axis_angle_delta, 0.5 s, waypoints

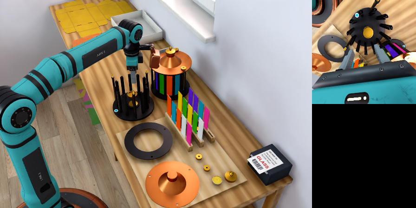R 602 185 215, 0 0 -100, 53 85 0, 60. Camera 84 -806 1072, 39 62 -68, 83 -56 -3

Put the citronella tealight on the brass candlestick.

position: 1.6 -21.5 -0.1; rotation: -0.02 0.00 1.00 8.0
